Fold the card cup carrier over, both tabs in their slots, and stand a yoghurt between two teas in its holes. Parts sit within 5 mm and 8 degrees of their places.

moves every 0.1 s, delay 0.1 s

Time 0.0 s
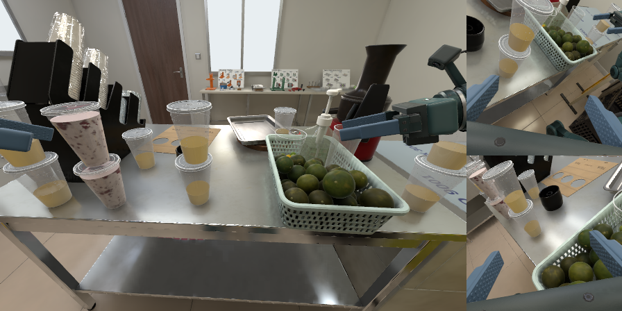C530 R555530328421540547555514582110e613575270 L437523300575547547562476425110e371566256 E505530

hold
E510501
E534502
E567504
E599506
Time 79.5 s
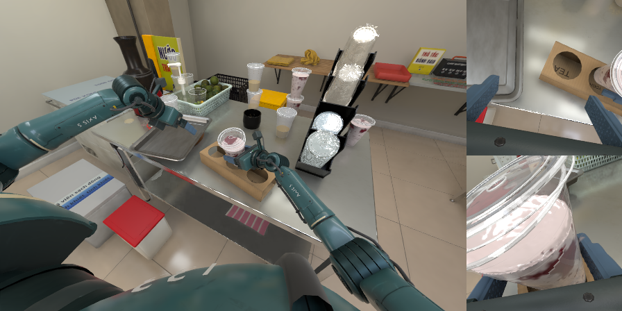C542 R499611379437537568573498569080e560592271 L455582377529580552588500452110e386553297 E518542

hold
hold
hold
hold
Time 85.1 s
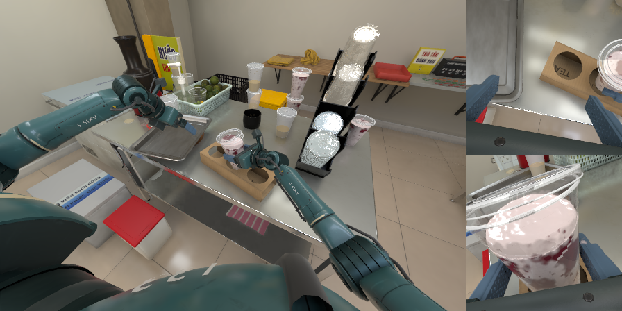C542 R498610380437538568573499569077e560591272 L455582377529580552588500452110e386553297 E518542

hold
hold
R500499499501500501500
R500499499501499502500
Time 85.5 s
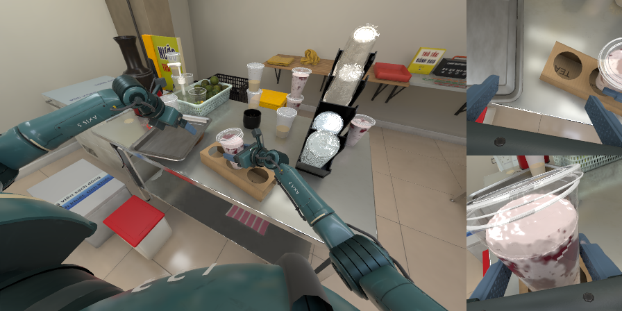C542 R498610380437538568573499569077e560591272 L455582377529580552588500452110e386553297 E518542

R501499500501499503500
R501498500502499504500
R500500499502498504500
R500500499502497505500
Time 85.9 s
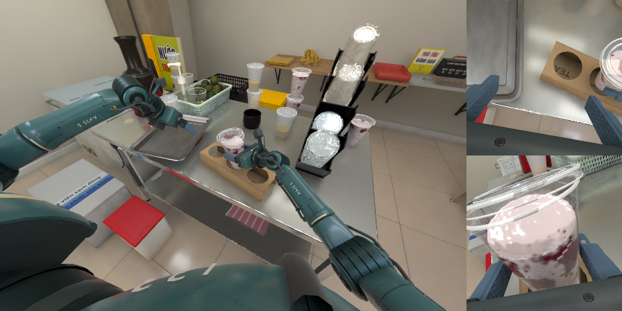C542 R499610380434533567571501570077e560592271 L455582377529580552588500452110e386553297 E518542

R500500499502497506500
R501500500502498506500
R501499500502498505500
R500499499502498504500
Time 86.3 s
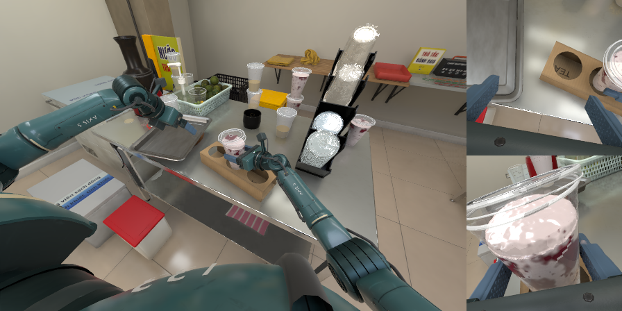C542 R499610380429526565569504573077e558592271 L455582377529580552588500452110e386553297 E518542

R501499499502499503500
R502498499501499503500
hold
hold
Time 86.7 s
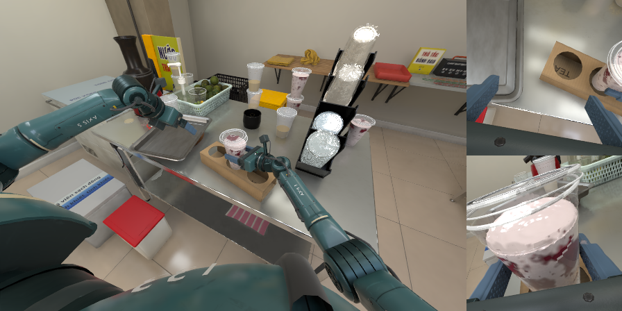C542 R499610379426520564566506574077e557592271 L455582377529580552588500452110e386553297 E518542

hold
hold
hold
hold
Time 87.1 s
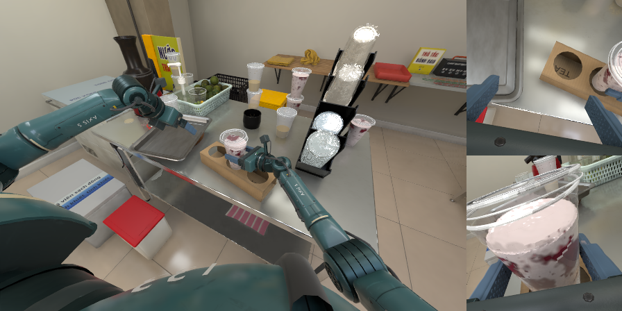C542 R499610379426520564566506575077e557592271 L455582377529580552588500452110e386553297 E518542

hold
hold
hold
hold
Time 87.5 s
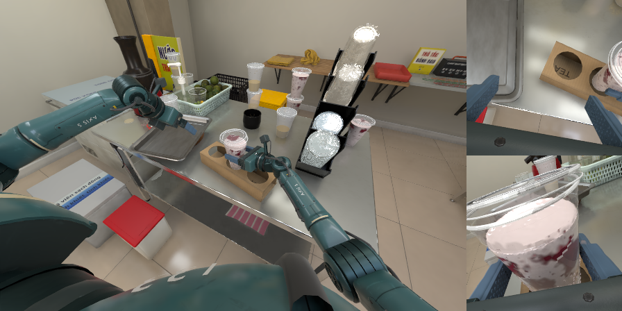C542 R499610379426520564566506575077e557592271 L455582377529580552588500452110e386553297 E518542

hold
hold
R500499500
R500501500
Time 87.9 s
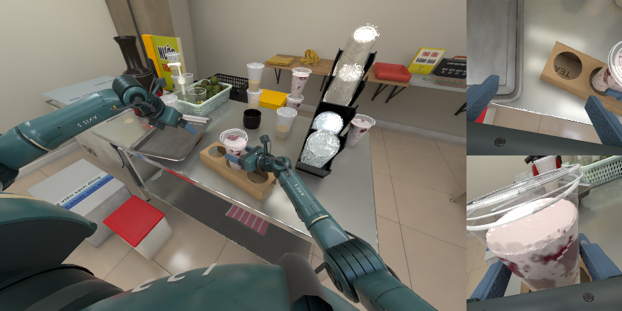C542 R499610379426520564566506575077e557592271 L455582377529580552588500452110e386553297 E518542

R500503500
R500505500
R500505500
R499504500
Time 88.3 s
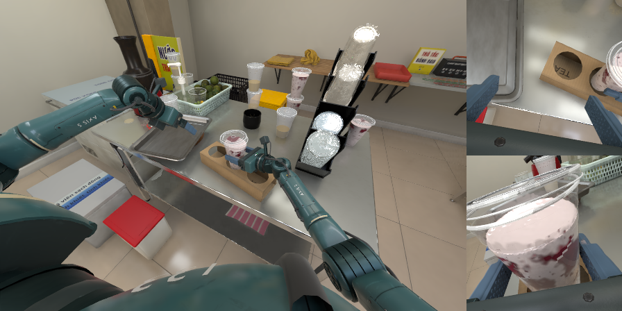C542 R499612380426520564566506575077e556592271 L455582377529580552588500452110e386553297 E518542

R500504499
R500504499
R500505500
R500504500
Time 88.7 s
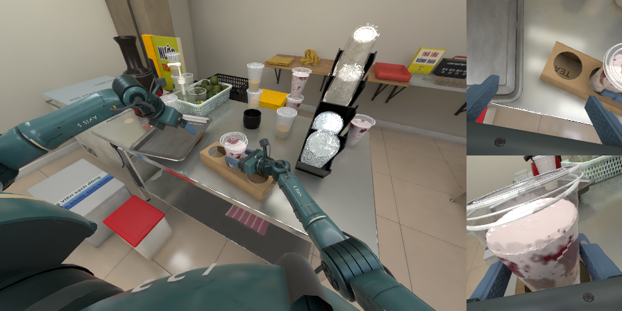C542 R499614379426520564566506575077e555592271 L455582377529580552588500452110e386553297 E518542

R500504500
R500504499
R500504500
R500504500
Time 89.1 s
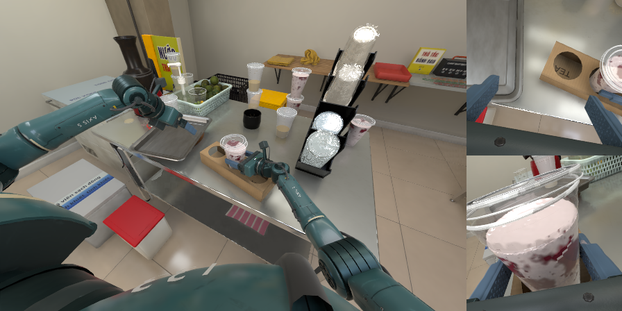C542 R499617380426520564566506575077e554592271 L455582377529580552588500452110e386553297 E518542

R500504500
R500505499
R500505499
R500504500
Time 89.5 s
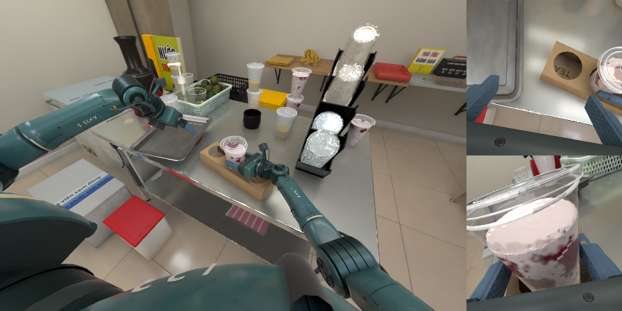C542 R499619380426520564566506575077e553591272 L455582377529580552588500452110e386553297 E518542

R501504500
R500504499
R500505499
R500499500
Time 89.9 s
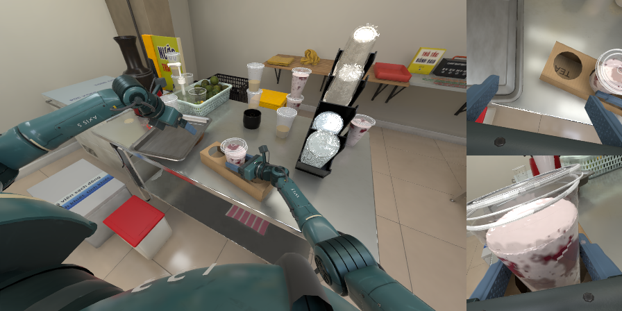C542 R499621380426520564566506575077e552590272 L455582377529580552588500452110e386553297 E518542

hold
hold
hold
hold
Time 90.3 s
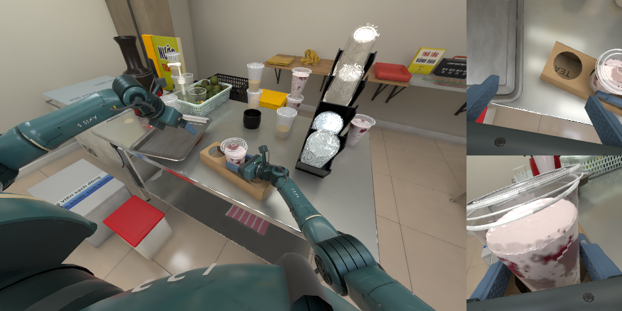C542 R499621380426520564566506575077e552590273 L455582377529580552588500452110e386553297 E518542

hold
R500500500500500500509 L505502502500501500496
R500500500500500500529 L511504505500502500500
R500499499 L517507508500503500496
